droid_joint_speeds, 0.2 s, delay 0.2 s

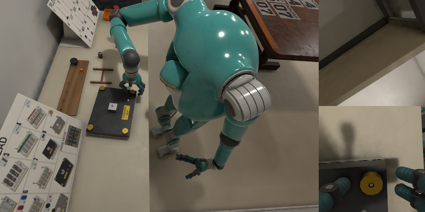R joints 63 44 -67 131 -116 97 117, 290 -96 823, 0 -1 -100, -92 38 0, 53, tips 0 -35 145, 12 36 145, -12 35 146. L joints -11 4 36 25 -42 103 -107, 102 323 610, 97 -19 14, 7 81 58, 126, tips 0 75 145, 12 -74 147, -12 -74 147. Torso joints 469. Base. Camera 380 392 1544, -24 -44 -86, -95 30 12

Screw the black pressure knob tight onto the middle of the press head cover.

[0.00, 0.00, 0.00, 0.00, 0.00, 0.00, 0.00, 0.58, 0.000, 0.000, 0.000, 0.000, -0.006, 0.002, 0.000, 0.000, 0.000, 0.00, 0.00, 0.00, 0.01, 0.00, 0.00, 0.00, 0.00, 0.000, 0.000, 0.000, 0.000, 0.000, 0.000, 0.000, 0.000, 0.000, 0.000, 0.000, 0.000, 0.00]
